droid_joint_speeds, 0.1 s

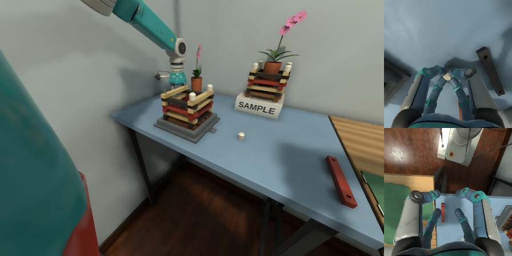R joints 110 38 -94 124 101 -66 44, 301 -58 164, 1 0 -100, 50 86 1, 44, tips 0 -28 123, 28 0 123, 0 29 123, -28 0 123. L joints 78 63 -112 51 -57 60 95, 530 545 21, 1 0 -100, -19 98 0, 11, tips 0 12 122, 12 0 122, 0 -12 123, -12 0 122. Torso joints 433. Base. Head 45 33. Camera 140 63 246, 59 59 -54, 71 -71 0

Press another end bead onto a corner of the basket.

[0.00, 0.00, 0.00, 0.01, 0.00, 0.00, 0.01, 0.65, 0.000, 0.000, 0.000, 0.000, 0.000, 0.000, 0.000, 0.000, 0.000, 0.000, 0.000, 0.000, 0.51, 0.45, -0.15, 0.82, -0.23, 0.08, 0.44, 1.00, 0.000, 0.000, 0.000, -0.001, 0.000, -0.011, 0.000, 0.000, 0.000, 0.000, 0.000, 0.000, 0.000, 0.000, 0.000, 0.00, 0.00, 0.00]
